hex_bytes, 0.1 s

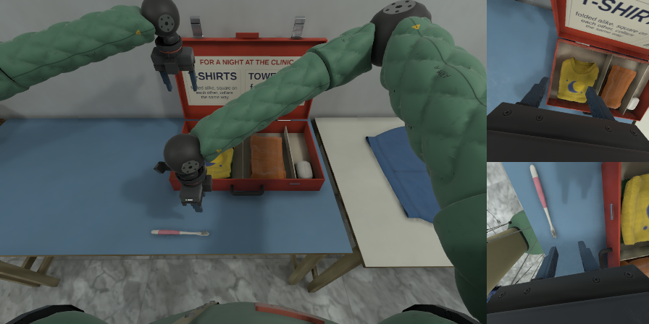R -125 552 306, 0 100 0, 3 0 100, 40. L -199 378 631, 0 99 14, 100 0 0, 72. Base. Head 0 50. Camera 687, 0 77 64, 100 0 0

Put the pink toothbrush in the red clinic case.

8AE7AA829800800800AD17FE7FC7FF800800800580800800800800800
